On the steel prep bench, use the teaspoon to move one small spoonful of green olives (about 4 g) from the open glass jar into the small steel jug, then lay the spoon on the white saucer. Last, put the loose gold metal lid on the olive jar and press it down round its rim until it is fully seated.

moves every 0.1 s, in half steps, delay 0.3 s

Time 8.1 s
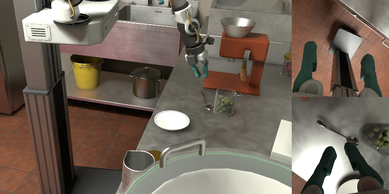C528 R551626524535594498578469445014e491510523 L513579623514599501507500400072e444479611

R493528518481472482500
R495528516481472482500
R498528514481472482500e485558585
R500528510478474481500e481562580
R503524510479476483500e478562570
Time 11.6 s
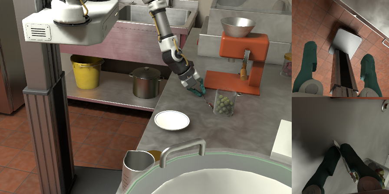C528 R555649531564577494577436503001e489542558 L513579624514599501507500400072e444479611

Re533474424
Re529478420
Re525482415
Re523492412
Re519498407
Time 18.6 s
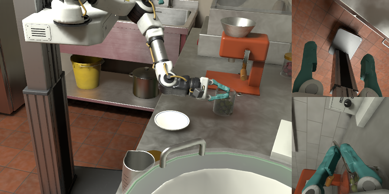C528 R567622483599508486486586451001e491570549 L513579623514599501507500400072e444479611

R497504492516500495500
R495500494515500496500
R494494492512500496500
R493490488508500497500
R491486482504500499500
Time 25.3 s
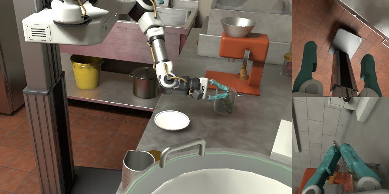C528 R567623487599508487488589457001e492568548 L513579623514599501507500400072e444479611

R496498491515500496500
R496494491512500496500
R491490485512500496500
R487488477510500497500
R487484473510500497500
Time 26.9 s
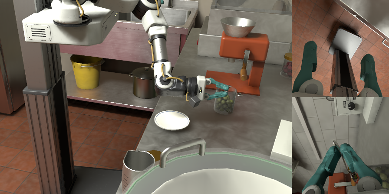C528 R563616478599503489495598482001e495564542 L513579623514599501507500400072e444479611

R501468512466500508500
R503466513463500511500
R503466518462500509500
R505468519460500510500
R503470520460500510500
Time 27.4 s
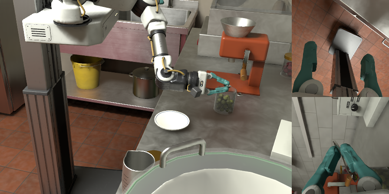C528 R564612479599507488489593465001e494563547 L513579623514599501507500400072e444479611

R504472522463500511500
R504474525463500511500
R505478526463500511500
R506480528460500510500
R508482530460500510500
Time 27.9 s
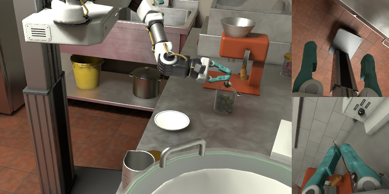C528 R565604484598512485481574436001e489561556 L513579623514599501507500400072e444479611

R508484530463500511500
R507488532463500511500
R507492532465500510500
R505506526468500507500
R503522520473500508500
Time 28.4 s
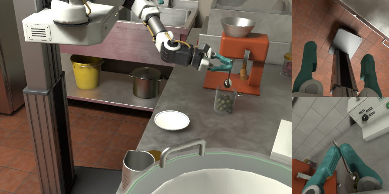C528 R567600491597516481475546415001e482561565 L513579624514599501507500400072e444479611

R500534510484500505500e494514499
R498538501496500501500e505508491
R496534491508500497500
R493528485515500496500
R493522480522500496500
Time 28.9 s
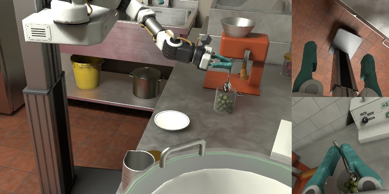C528 R569603498596517476473521406001e476566569 L513579624514599501507500400072e444479611

R493520480525500493500
R494518482525498493500
R492520483522500493500
R493518485522500493500
R495518486524500495500
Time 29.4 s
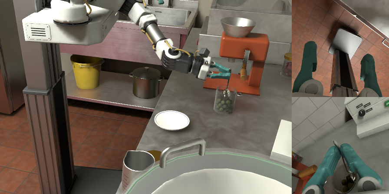C528 R568610494596517479474535410001e480568565 L513579624514599501507500400072e445479611

R496516488524500495500
R496516491521500494500
R495516494521500494500
R495514494521500494500
R495512494521498494500
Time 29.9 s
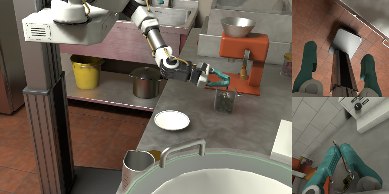C528 R567615491597515482477554419001e484568560 L513579624514599501507500400072e445479611

R496512491519500495500
R497512492519500495500
R498512494519500495500
R496510495521500494500
R497510492521500494500
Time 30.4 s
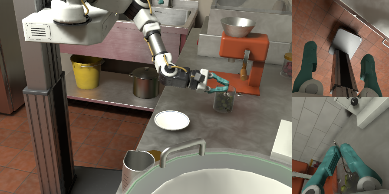C528 R567619489598513485480569431001e487569556 L513579624514599501507500400072e445479611

R497508492519500495500
R496508491519500495500
R495508494519500495500
R496508491521500494500
R496506491521500494500
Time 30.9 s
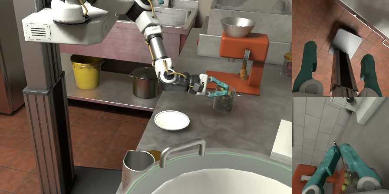C528 R566621488599510487484582445001e489569552 L513579624514599501507500400072e445479611

R496506491521500494500
R497504492519500495500
R496500491516500495500
R494494489516500495500
R494490489516500495500
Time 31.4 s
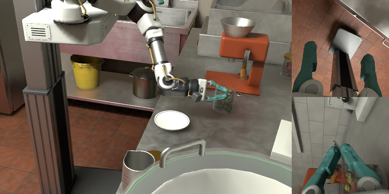C528 R566624486599507488489591461001e491569548 L513579623514599501507500400072e445479611

R495484486516500495500
R495476484516500495500
R495468484512500496500
R495464486510500497500
R497474492
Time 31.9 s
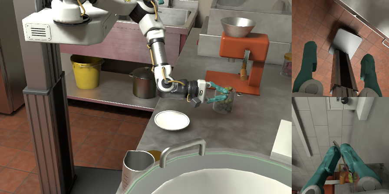C528 R565622483599505489492596475001e493568545 L513579623514599501507500400072e445479611

hold
hold
hold
hold
hold
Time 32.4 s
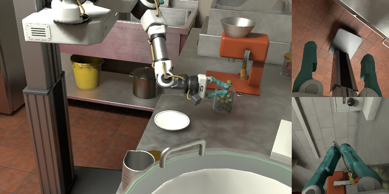C528 R565616481599504490494598482001e494565544 L513579623514599501507500400072e445479611

hold
hold
R495500504496500505500
R495500506494502512500
R495500509492504516500
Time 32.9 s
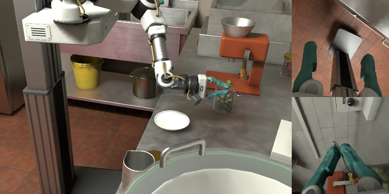C528 R565617481599504490494598482001e494565544 L513579623514599501507500400072e445479611

R495500509492506516500
R493502508491504514500
R493502508491504514500
R493500508491504514500
R496496508490504513500
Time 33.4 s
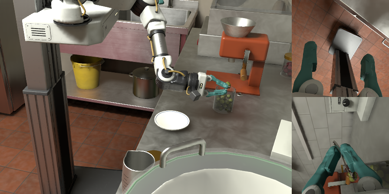C528 R564617482598513487485596477001e493562548 L513579623514599501507500400072e445479611

R498492507489504511500
R498490507489504509500
R500488507488502507500
R500488507488502507500
R499488506486502508500
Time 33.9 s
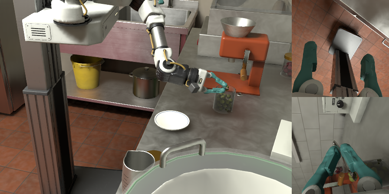C528 R563617484596523482473591469001e491559553 L513579623514599501507500400072e445479611

R499488506486504508500
R500490507488504507500
R500492507489502506500
R498494504
R498496501
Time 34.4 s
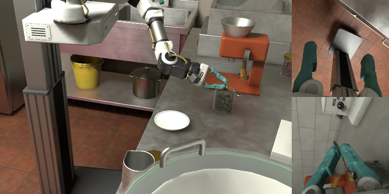C528 R564615486593527477465585460001e489556558 L513579623514599501507500400072e445479611

hold
hold
hold
hold
hold
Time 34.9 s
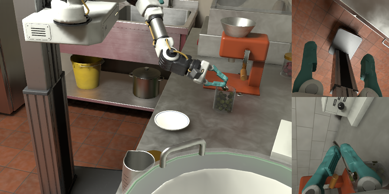C528 R564614487592529475463582456001e488556559 L513579624514599501507500400072e445479611

hold
hold
hold
hold
R496502495505498494500
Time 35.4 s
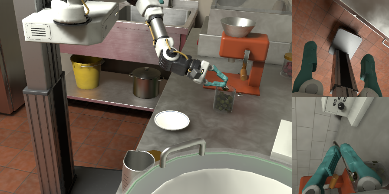C528 R564614487593529475463582456001e488556559 L513579624514599501507500400072e445479611

R498506491511496489500
R499510488513494485500
R497510487515492483500
R496510488515492483500
R496510488516492485500
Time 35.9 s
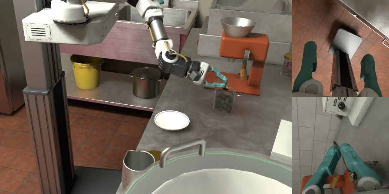C528 R564614487594526477467585459001e489557558 L513579624514599501507500400072e445479611

R496508488516494485500
R496508488516494485500
R497504490518494484500
R498500491519496485500
R497496490519496485500
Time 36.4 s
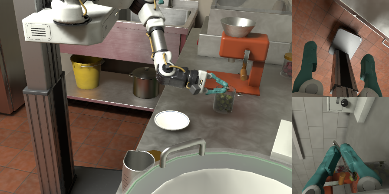C528 R564617484598515486481593469001e492562551 L513579623514599501507500400072e445479611

R494492489517498487500
R484476479514500489500
R473460468511502494500
R455452448503508498500
R442454434500514500500e507488492
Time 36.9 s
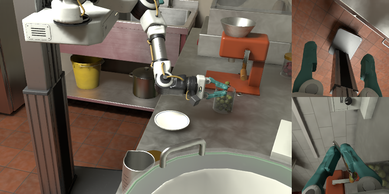C528 R564618481599505491494598484001e494565544 L513579623514599501507500400072e445479611

R433458426499516498500e506498485
R429464421499516498500
R428468419499514498500
R428472419500514500500
R428474419500514500500
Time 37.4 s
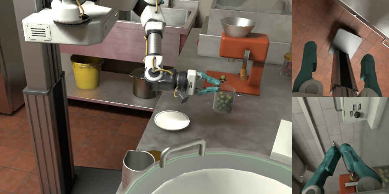C528 R552608468599503483495599488001e496562542 L513579623514599501507500400072e444479611

R426476420500512500500
R426480420500512500500
R428482422500512500500
R426482420497512500500
R426484420497512500500
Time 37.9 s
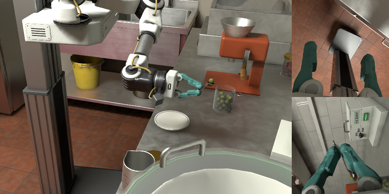C528 R535601448596503472494599488001e499564532 L513579623514599501507500400072e445479611

R426488420500512500500
R426490420500512500500
R426490420500512500500
R424492420500512500500
R425496422500514500500
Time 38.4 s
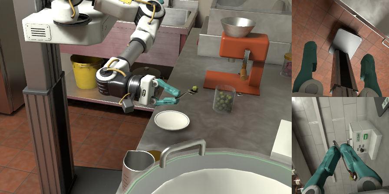C528 R517597428593503463492599488001e498568515 L513579623514599501507500400072e445479611

R426500423498514501500
R426504420498514501500
R425508422500514500500
R426514423499516498500e457518437
R427522425497518500500e453522445
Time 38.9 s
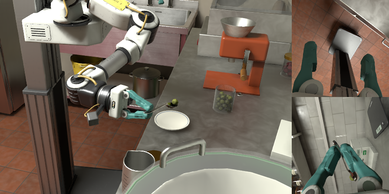C528 R498596408588503453491599489001e493572496 L513579623514599501507500400072e445479611

R432538428498520501500e452520451
R440548438498522501500
R457552457500516500500
R476548478500510500500
R491528495
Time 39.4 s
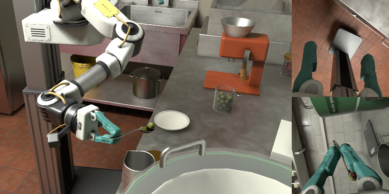C528 R481602388582503442489599489001e481576480 L513579623514599501507500400072e445479611

R498510501
hold
hold
hold
hold
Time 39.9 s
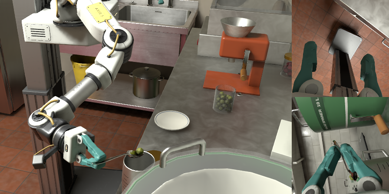C528 R474611381577503436488599490001e475579475 L513579623514599501507500400072e445479611

hold
R500496503
hold
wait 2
R501496504495500506500
R503496508488500514500
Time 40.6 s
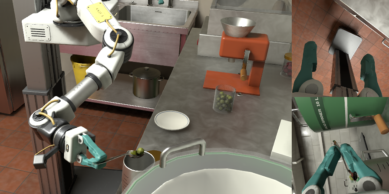C528 R475611382577503436488599490001e475579475 L513579623514599501507500400072e445479611

R506494511483500523500
R507494512478500527500
R510496513476500528500
R513498513476500528500e517502522
R514500515476500528500e520494520
R515500516476500528500e521494521
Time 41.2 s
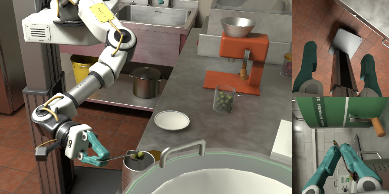C528 R476611383576507436474594480001e477580478 L513579623514599501507500400072e445479611

R518496517476500528500e523492523
R518492517476500528500e523488523
R519490518476500528500e522490526
R519490518476500528500e523490527
R519488518476500528500e525486526
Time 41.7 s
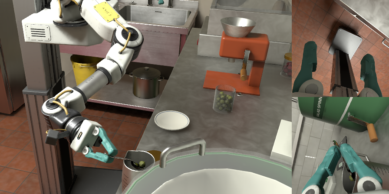C528 R480611386574512434452579461001e482580484 L513579623514599501507500400072e445479611

R519490518478500527500e521490527
R515494516483500523500
R510496513488500514500
R505496506493500508500
hold
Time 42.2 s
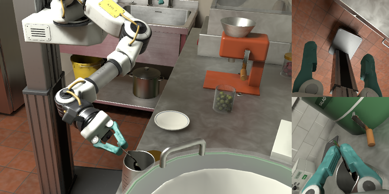C528 R485609390570516430435555448001e488577491 L513579623514599501507500400072e445479611

R498498501
hold
hold
hold
R489472496505498494500
R481450489511498484500
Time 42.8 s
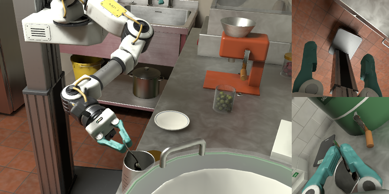C528 R487609392569518429431547445001e489578494 L513579623514599501507500400072e445479611

R475442484517498477500
R475454484522500473500
R477462487526500472500
R486474498529500475500
R502490529532500483500
R518504557536500488500
